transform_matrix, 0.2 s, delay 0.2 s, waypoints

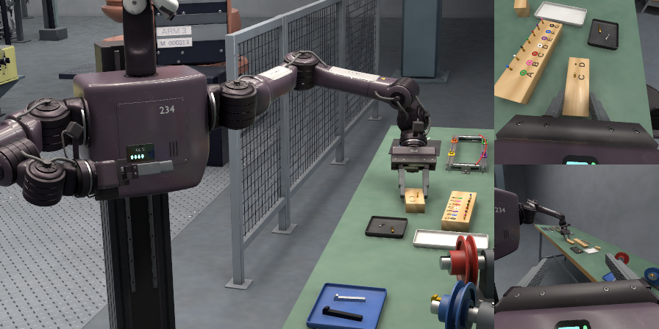R 471 -94 1092, -22 97 -7, 93 23 29, 110. L 242 630 872, 58 -33 -74, -50 -87 0, 45. Camera 1913 -458 1526, -90 35 -28, 37 93 -3
right matrix: -0.294 0.930 -0.220 0.471 0.003 0.231 0.973 -0.094 0.956 0.286 -0.070 1.092; gripper: 0.110
left matrix: 0.645 -0.499 0.579 0.242 -0.372 -0.867 -0.332 0.630 0.667 -0.001 -0.745 0.872; gripper: 0.045

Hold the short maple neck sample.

right matrix: -0.295 0.930 -0.220 0.471 0.002 0.231 0.973 -0.095 0.955 0.287 -0.070 1.092
left matrix: 0.648 -0.494 0.580 0.244 -0.362 -0.869 -0.337 0.627 0.671 0.008 -0.742 0.898; gripper: 0.035
